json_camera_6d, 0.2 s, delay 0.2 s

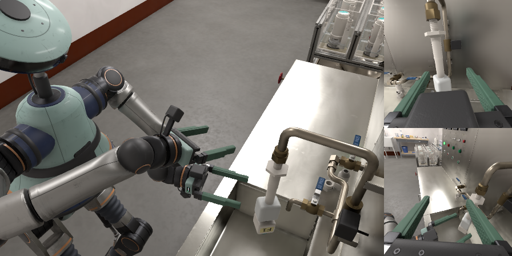R 57 27 808, 71 -11 69, 64 50 -58, 80. L 124 163 895, 94 22 -25, -33 61 -72, 80. Camera 1150, 1 -76 -65
{"right": {"position": [0.057, 0.027, 0.808], "rotation": [0.278, -0.860, -0.428, 0.642, 0.498, -0.583], "gripper": 0.080}, "left": {"position": [0.124, 0.163, 0.895], "rotation": [0.012, -0.762, -0.647, -0.332, 0.607, -0.722], "gripper": 0.080}}

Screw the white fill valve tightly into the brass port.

{"right": {"position": [0.057, 0.026, 0.807], "rotation": [0.279, -0.861, -0.426, 0.643, 0.497, -0.582], "gripper": 0.080}, "left": {"position": [0.110, 0.159, 0.898], "rotation": [0.008, -0.762, -0.647, -0.460, 0.572, -0.679], "gripper": 0.080}}
